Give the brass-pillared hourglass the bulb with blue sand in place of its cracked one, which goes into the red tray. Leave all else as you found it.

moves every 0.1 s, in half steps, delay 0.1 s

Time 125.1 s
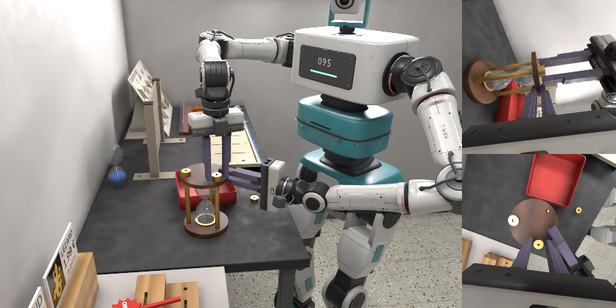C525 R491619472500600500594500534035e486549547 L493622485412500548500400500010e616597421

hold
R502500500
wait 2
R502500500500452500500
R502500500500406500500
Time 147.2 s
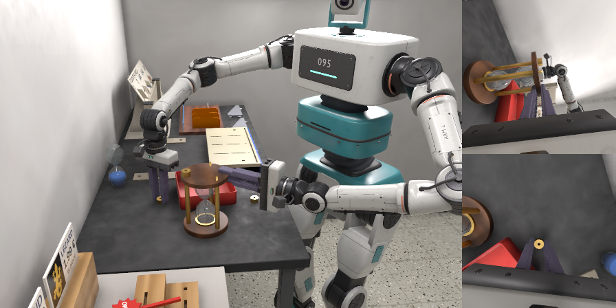C525 R445661510501600500414500551024e476574576 L493622485412500548500400500010e616598421

hold
hold
hold
R500486500
R500470500500502500500
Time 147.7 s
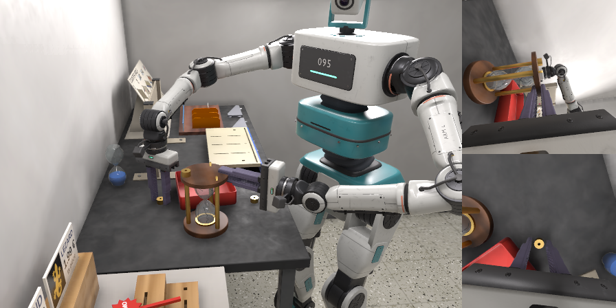C525 R445660510501600500414500551037e476574576 L493622485412500548500400500010e616598421

R502446498500508500500
R504426496500520500500
R510412491500550500500
R517404489500580500500e494450502
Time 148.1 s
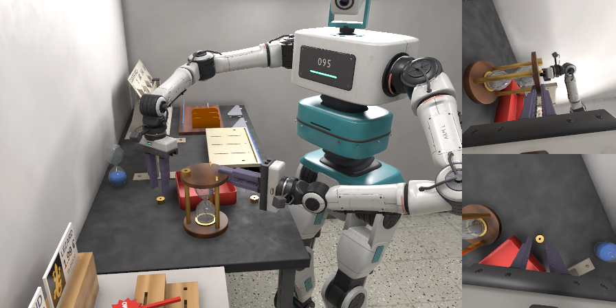C525 R446647510500600500421500561037e475569578 L493622485412500548500400500010e616598421

R519398485500598500500
R521398483500604500500
R523404481500604500500
R525414475502606498497
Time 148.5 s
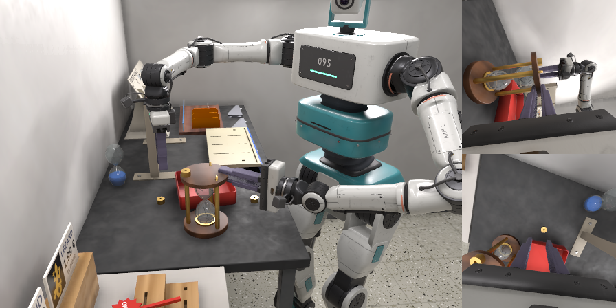C525 R450625506500600499482501598037e475558578 L493622485412500548500400500010e616597421

R532432462502606498500
R539452448502606500500
R548474433500606500500
R554490423500606500500
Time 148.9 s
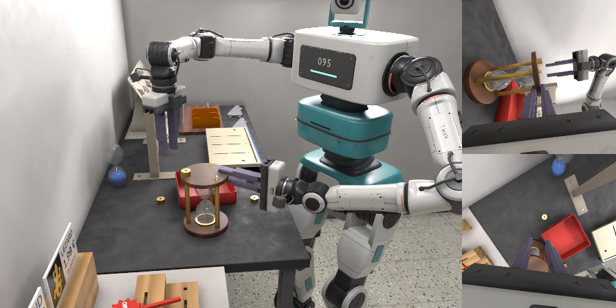C525 R458612496500600500559500581034e476551571 L493622485412500548500400500010e616598421

R554498419500604500500
R550504423500598500500
R535520448500566500500
R517536475500532500500
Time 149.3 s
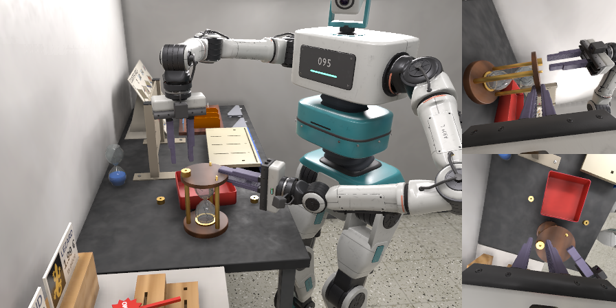C525 R469612480500600500598500521034e482550555 L493622485412500548500400500010e616597421

R504538492498512500500
R502530498498502500466
R500514500
R500504502
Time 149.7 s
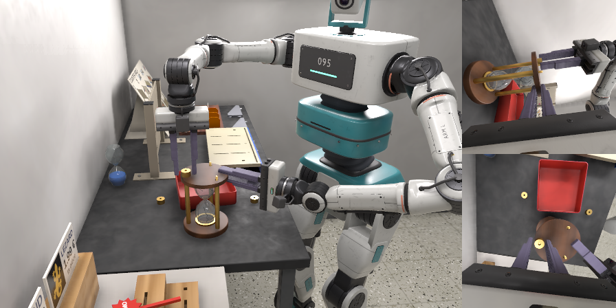C525 R470619478500600500599500512034e483553552 L493622485412500548500400500010e616597421

hold
hold
hold
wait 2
R498500500500454502500
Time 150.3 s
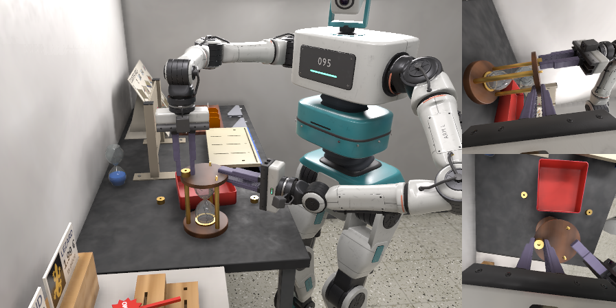C525 R470619478500600500599500513024e483554552 L493622485412500548500400500010e616597421

R498500500500408502500
R500500500500392500500
R500500500500390500500
R500500500500390500500
